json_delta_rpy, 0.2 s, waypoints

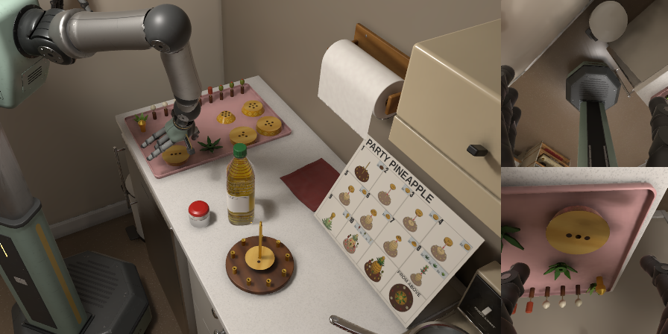R 245 -424 100, 28 38 -88, -78 63 3, 111, tips 0 -65 145, 23 102 129, 0 63 147, -23 102 129. L 570 125 308, 0 0 -100, 0 -100 0, 126, tips 0 76 145, 23 -74 147, 0 -74 147, -23 -74 147. Base. Camera -814 -1051 1113, 69 24 -68, 33 -94 0

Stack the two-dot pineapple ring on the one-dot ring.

{"right": {"position": {"x": 21.9, "y": 19.0, "z": -8.9}, "rotation": {"roll": 0.4, "pitch": 0.6, "yaw": 14.0}, "thumb": {"thumb_x": 0.0, "thumb_y": 0.1, "thumb_z": 0.1}, "index": {"index_x": 0.0, "index_y": -0.3, "index_z": -0.1}, "middle": {"middle_x": 0.0, "middle_y": 0.3, "middle_z": -0.1}, "ring": {"ring_x": 0.0, "ring_y": -0.3, "ring_z": -0.1}}, "left": {"position": {"x": 0.2, "y": -0.2, "z": -0.1}, "rotation": {"roll": -0.1, "pitch": 0.0, "yaw": 0.0}}, "base": {"forward": 0.0, "left": 0.1, "turn_left": 0.0}}
